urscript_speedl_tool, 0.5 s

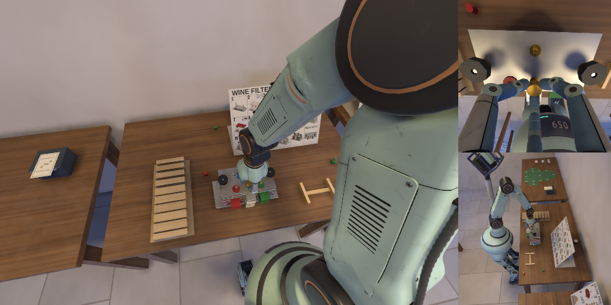R 70 612 283, 0 100 0, 95 0 -31, 19, tips 0 -18 145, 15 8 146, -15 8 145. Base. Head -10 56. Camera 754, 0 83 56, 100 0 0

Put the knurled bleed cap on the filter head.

speedl(in_tool([0.000, 0.001, 0.001, 0.00, -0.01, -0.03]), a=5)
rq_move(211)
set_thumb([0.000, -0.026, 0.009])
set_index([0.030, 0.017, 0.015])
set_middle([-0.026, 0.018, 0.013])
set_base([0.000, 0.000, 0.000])
set_head([0.00, 0.00])
